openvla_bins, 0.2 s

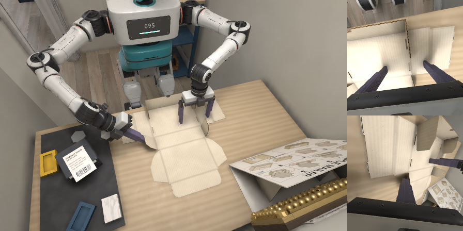R -125 104 772, 64 43 64, 75 -52 -40, 0. L 101 10 877, -1 66 75, 95 -22 21, 127. Base. Camera 751, 6 -54 -84

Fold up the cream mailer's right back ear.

146 118 124 128 109 134 0 128 128 128 128 128 128 255 128 128 128
